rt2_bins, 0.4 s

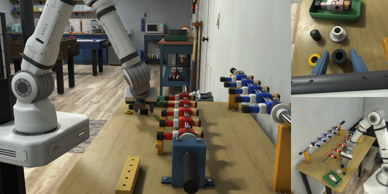R 400 195 20, -17 70 -70, 97 25 1, 47. Camera 815 -848 331, -36 91 -23, 93 37 0

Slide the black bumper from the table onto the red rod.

0 127 128 128 128 128 128 239
